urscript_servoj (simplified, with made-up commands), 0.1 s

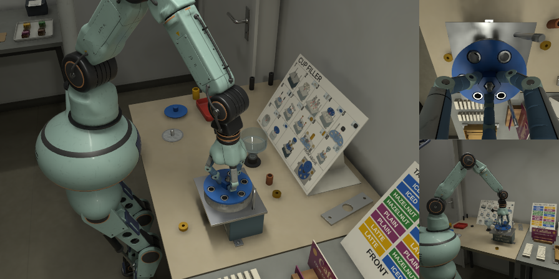R joints 52 30 108 7 39 -27, 289 -378 952, 1 0 -100, 87 -50 0, 27, tips 0 -21 145, 19 11 145, -19 11 145. Torso joints 307. Base. Camera 25 -1126 1727, 22 75 -62, 96 -29 -2
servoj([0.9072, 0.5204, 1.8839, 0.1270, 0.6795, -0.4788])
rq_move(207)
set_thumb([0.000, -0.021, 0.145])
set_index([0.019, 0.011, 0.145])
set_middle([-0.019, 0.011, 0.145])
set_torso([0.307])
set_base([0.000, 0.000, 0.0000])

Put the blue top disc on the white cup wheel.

servoj([0.9072, 0.5217, 1.8846, 0.1275, 0.6770, -0.4790])
rq_move(231)
set_thumb([0.000, -0.022, 0.145])
set_index([0.018, 0.011, 0.145])
set_middle([-0.018, 0.011, 0.145])
